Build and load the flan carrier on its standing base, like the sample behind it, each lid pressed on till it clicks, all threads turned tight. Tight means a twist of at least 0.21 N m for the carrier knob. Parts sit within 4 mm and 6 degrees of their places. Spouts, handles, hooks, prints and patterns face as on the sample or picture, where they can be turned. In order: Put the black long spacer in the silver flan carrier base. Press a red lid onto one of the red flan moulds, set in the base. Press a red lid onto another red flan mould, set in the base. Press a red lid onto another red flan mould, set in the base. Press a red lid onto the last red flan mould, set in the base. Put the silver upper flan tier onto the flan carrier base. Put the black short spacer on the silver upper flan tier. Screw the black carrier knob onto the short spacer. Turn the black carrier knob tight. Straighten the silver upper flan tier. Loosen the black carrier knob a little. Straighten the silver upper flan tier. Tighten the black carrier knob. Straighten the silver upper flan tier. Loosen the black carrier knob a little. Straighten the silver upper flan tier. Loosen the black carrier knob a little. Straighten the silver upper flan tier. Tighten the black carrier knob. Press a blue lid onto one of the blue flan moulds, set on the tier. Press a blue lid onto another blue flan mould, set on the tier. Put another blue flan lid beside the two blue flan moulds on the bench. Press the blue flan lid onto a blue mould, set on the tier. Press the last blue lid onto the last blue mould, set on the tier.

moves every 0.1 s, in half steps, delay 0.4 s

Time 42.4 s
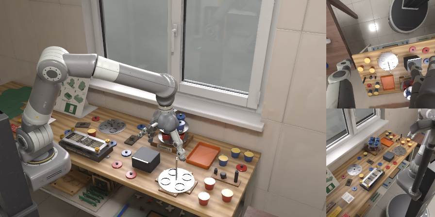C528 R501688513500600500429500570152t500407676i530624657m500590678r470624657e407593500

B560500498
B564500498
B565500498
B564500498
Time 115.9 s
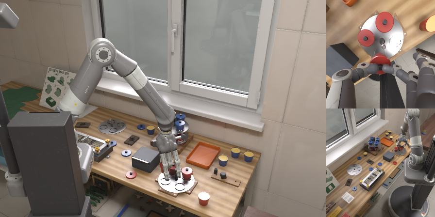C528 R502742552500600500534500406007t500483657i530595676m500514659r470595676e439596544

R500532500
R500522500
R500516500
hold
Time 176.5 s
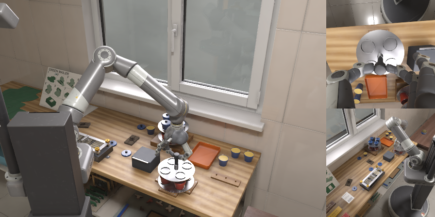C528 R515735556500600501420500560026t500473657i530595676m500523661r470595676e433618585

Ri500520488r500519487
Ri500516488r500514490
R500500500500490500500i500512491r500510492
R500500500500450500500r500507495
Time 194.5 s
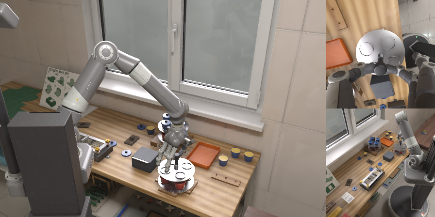C528 R515736556500600500419500441023t500475657i530594676m500522659r470595676e438606567

R499500498498606501500
R499500498499578498500
R497498500500534500500
hold
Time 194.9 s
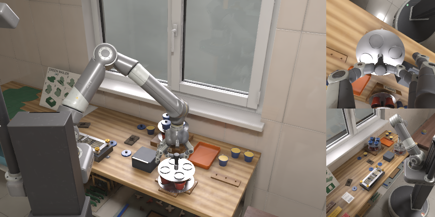C528 R515736556500600501402500518023t500475657i530594676m500522659r470595676e435613578

hold
hold
R499500498500504500500
R499500498500506500500e495508511
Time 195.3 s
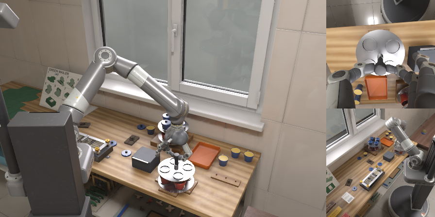C528 R515736556500600500420500560023t500475657i530594676m500522659r470595676e434619586

R499498498499504498500e495508511
Re496504505
hold
hold
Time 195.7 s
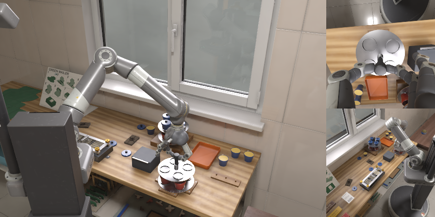C528 R515736556500600500421499561023t500475657i530594676m500522659r470595676e434620586

R499500498500506500500e499508508
R499500498500508500500e497516517
R499498498500506500500e496512512
hold
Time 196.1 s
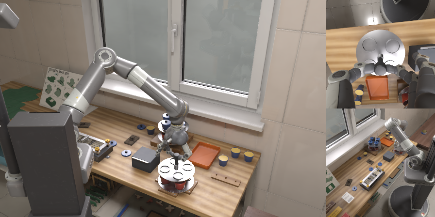C528 R515736556500600500421500562023t500475657i530594676m500522659r470595676e433621587

hold
hold
R499500498500460500500
R499500498500418500500
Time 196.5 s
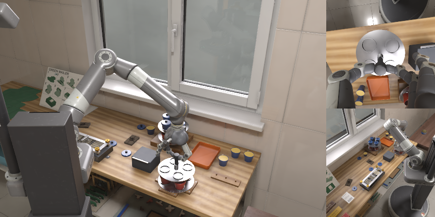C528 R515736556500600500423500564023t500475657i530594676m500522659r470595676e433623590

R499498498500400500500
R499498498500398500500
R499500498500396500500
R499500498502396499500
R497498500500398500500e511462446
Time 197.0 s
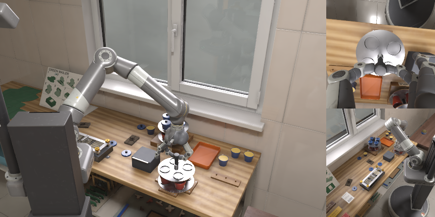C528 R515736556500600500408500538023t500475657i530594676m500522659r470595676e434619586

R498498501500398500500
R498500501500398500500
R498500501500398500500
R498500501500398500500
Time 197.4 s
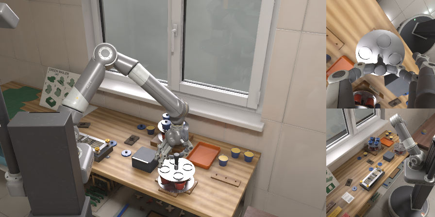C528 R515736556500600500408500462023t500475657i530594676m500522659r470595676e436611576

R497500500501398502500
R497500500501400502500
R498500501500400500500
R497500500502398499500
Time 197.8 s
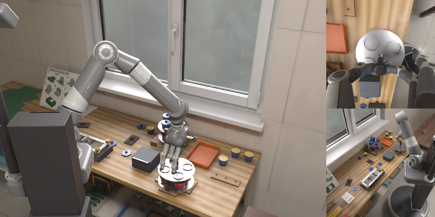C528 R515736556500600499461499408023t500475657i530594676m500522659r470595676e438605565

R497500500503398500500t500521489m500465476
R497500500500400500500
R497500500500408500500
R497500500500442500500
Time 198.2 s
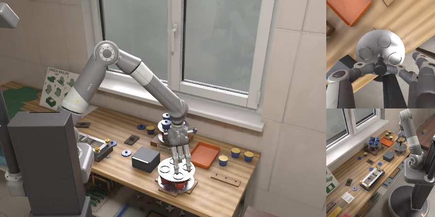C528 R515736556500600499536499407023t500475657i530594676m500522659r470595676e440602557

hold
hold
hold
R497500500501542502500
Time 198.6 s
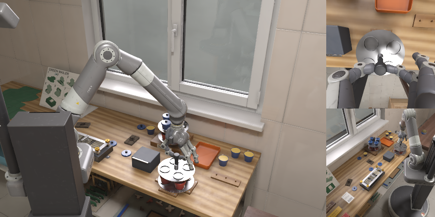C528 R515736556500600500590500457023t500475657i530594676m500522659r470595676e442600549

R497500500501582502500
R497500500500596500500e491506526
R497500500500596500500
R497500500500596500500
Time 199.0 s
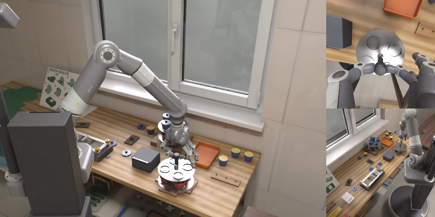C528 R515736556500600500594499466023t500475657i530594676m500522659r470595676e442600549

R497500500500596500500
R497500500500596500500
R498500501500596500500
R498500501500594500500
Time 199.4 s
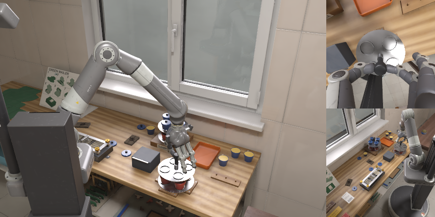C528 R515736556500600500554500416023t500475657i530594676m500522659r470595676e441601554

R498500501500594500500
R498500501500594500500
R498500501500588500500e491518536
R498500501500554500500
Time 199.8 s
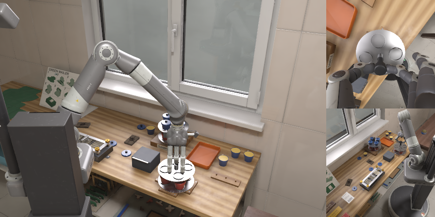C528 R515736556500600500484500401023t500475657i530594676m500522659r470595676e439604562

R500500500500518500500
hold
hold
Rt500511495m500480490
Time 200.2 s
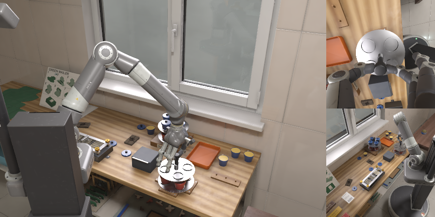C528 R515736556500600500424500435023t500475657i530594676m500521659r470595676e437608571

Rt500499500m500499500
Rt500499500m500501500
Rt500498500m500502500
Rt500497500m500502500
Rt500495500i500509496m500505500r500508496
Rt500494500i500516491m500505500r500519490
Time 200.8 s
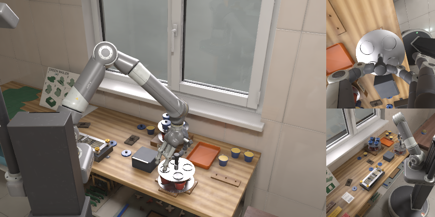C528 R515735556500600501419500441026t500473658i530594676m500523660r470595676e437608572

Rt500498500i500517491r500520488
Ri500516490r500516489
Ri500512491r500511491
R500510500i500511491r500509493
R501526502i500508494
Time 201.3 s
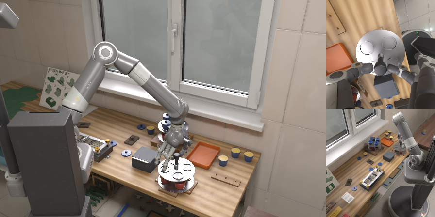C528 R515736556500600500419500441035t500469658i530602672m500528660r470604672e437609572

R502540503
R501550502i500502499r500501499
R498548501
R498534501
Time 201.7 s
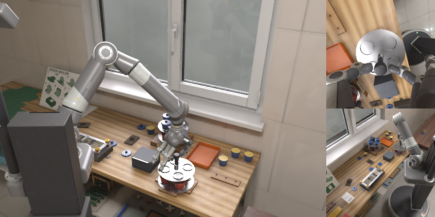C528 R515736556500600501419500441037t500469657i530619661m500529660r470622660e437609572

R500518500i500501499
hold
Ri500502498
hold
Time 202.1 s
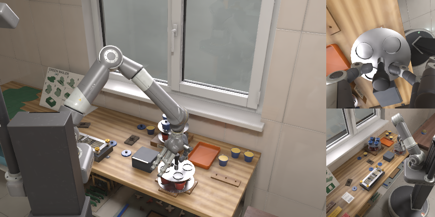C528 R515747556500600500419500441037t500469658i530624658m500529660r470624658e442614574

hold
Rt500505500i500502498m500495500
hold
Rm500495500
Rt500503500m500495500
Rm500495500
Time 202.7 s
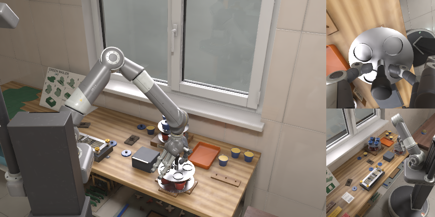C528 R515749556500600500419500441037t500469658i530623659m500529660r470623658e443615575

Rt500503500m500495500
Rt500503500m500495500
Rt500504500m500501500
R500500500t500504500m500501500
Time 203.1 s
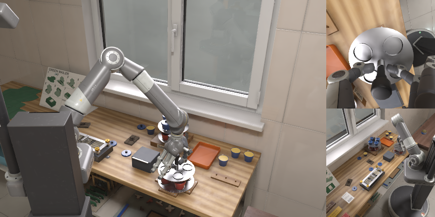C528 R515749556500600500419500441027t500473658i530622659m500524660r470623658e443615575

Rt500504500
Rt500504500
Rt500501500
Rt500505497i500501499m500489495r500499500
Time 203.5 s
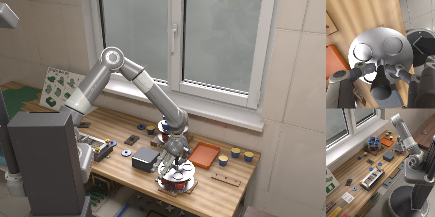C528 R515749556500600500419500441020t500476658i530622659m500520660r470623658e443615575

Rt500511493i500497502m500479489r500496503
Rt500516490i500494505m500473484r500493505
Ri500492506m500475485r500494505
R500496500t500516491i500494504m500474485r500496503
R500494500i500496503r500498502
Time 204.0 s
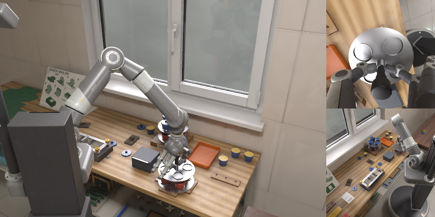C528 R515749556500600500419500441016t500480658i530621660m500519660r470621661e443615575

R500492500i500499500m500474484r500498501
Rt500516490
Ri500501499r500497502
Ri500495503r500495503
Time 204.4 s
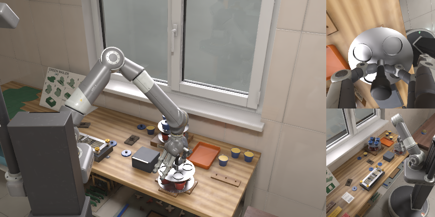C528 R515749556500600500419500441014t500481657i530608670m500518660r470610669e443615575

Ri500493504
R500494500500488500500
R500494500500470500500i500496502r500498501
R500496500499468498500i500496502r500497501
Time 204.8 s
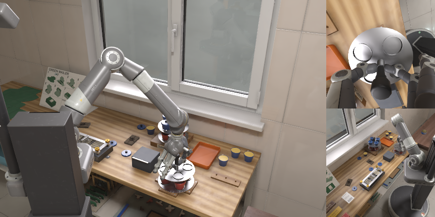C528 R515749556500600500419500442014t500481658i530608670m500518660r470608670e443615575

R500498500
R500500500502496499500i500497501r500497501
Rr500496502
Ri500498501r500495502
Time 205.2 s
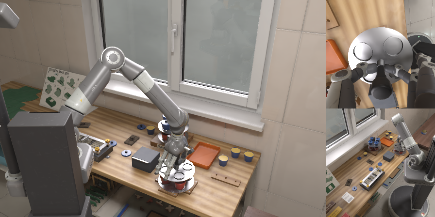C528 R515749556499600500427499431014t500481658i530601674m500518660r470603673e443615574

Ri500497501
hold
Rt500509496i500499500m500486493
Rt500500501i500502499m500499500r500502499
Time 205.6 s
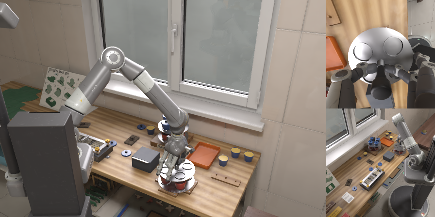C528 R516749556499600500430500429014t500481658i530597675m500518660r470598675e444614573

Rt500498500m500501500
Rt500497500m500502500
Rt500496499i500501500m500503499r500501500
Rt500492500i500509496m500507499r500508496
Rt500491500i500516491m500509500r500517490
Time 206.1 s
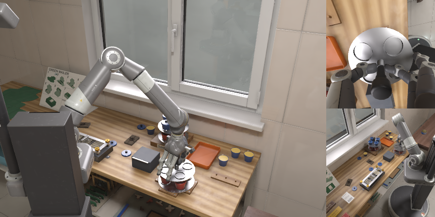C528 R516749556500600500430500429015t500480658i530595676m500519660r470595676e443614573

Ri500516490m500506500r500519488
Ri500515489r500517488
Rt500499500i500513490r500512491
Ri500510492
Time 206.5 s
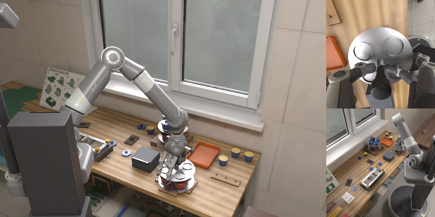C528 R515749556500600500430500428024t500475658i530599675m500523660r470599674e443614573

Rr500504497
R499492498500502500500
R499476498500508500500i500502499r500501499
R497462500500514500500
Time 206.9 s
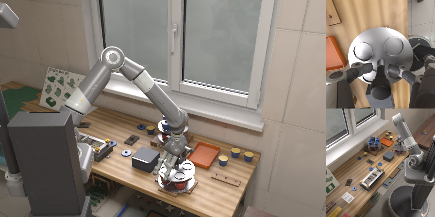C528 R515749556500600500430500428036t500469658i530618662m500529660r470620661e443614573

R497456500500518500500
R499456498500518500500r500502498
R500462497498514501500
R500474500498510501500
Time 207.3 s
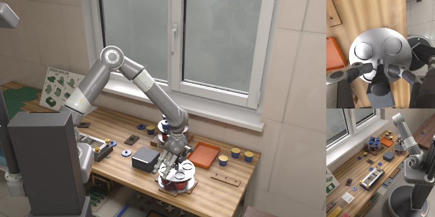C528 R515746556500600500428500430036t500469658i530624657m500529660r470624657e442613573

R500488500
R500498500500500500500
R500500500e501496492
hold
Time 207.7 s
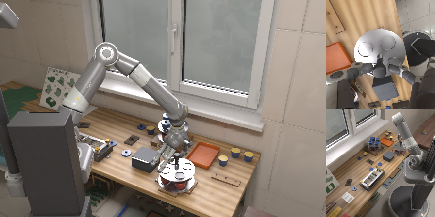C528 R515737556500600500420500440036t500469658i530625657m500529660r470623659e437609573

hold
hold
R500500500500494500500
R500500500500462500500
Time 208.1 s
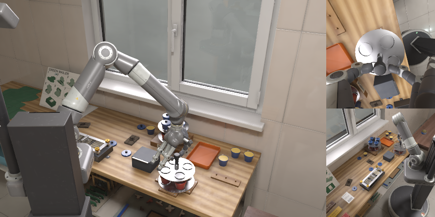C528 R515736556500600500419500441036t500469658i530625657m500529660r470623659e437609572

R500500500500428500500
R500498500500414500500
R499498498500412500500
R500500500500412500500
